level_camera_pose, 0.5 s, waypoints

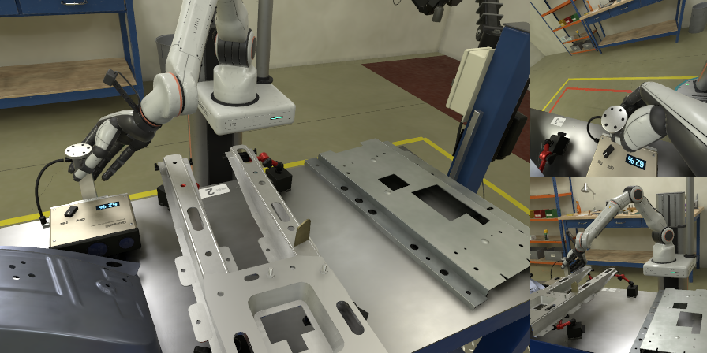R -385 517 738, -57 65 -50, -46 26 85, 20, tips 21 51 176, 30 88 177, 6 95 177, -18 97 172, -39 91 155. Camera 1373, 3 57 82, 100 -6 0
R404629434443565450454526585020t500500500i500500500m500500500r500500500l500500500

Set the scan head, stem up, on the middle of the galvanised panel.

R404619435443564449455527585003t505524492i499489496m500495498r500496499
